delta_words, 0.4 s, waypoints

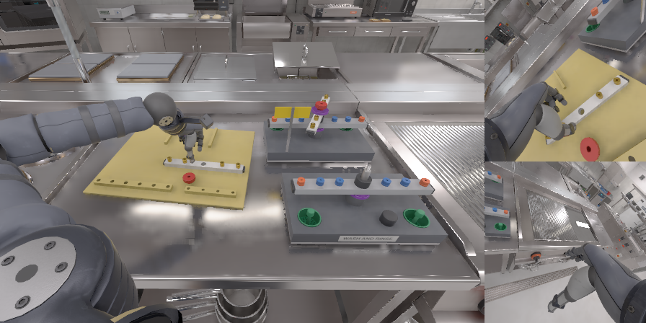R 516 149 3, 0 100 0, 66 0 75, 96, tips 15 -12 123, 21 106 124, 4 106 125, -13 107 122, -28 104 102. L -141 438 572, 0 100 0, -25 0 -97, 26, tips 15 -18 125, 15 -75 125, 6 -44 75, -10 -40 66, -21 -39 60. Base. Head 41 39. Camera 500, 0 64 77, 100 0 0

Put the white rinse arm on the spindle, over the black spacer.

R right 0 L right 20 down 15 near 3 ccw 7 open 1t500500500i500500500m500500500r500500500l500500500
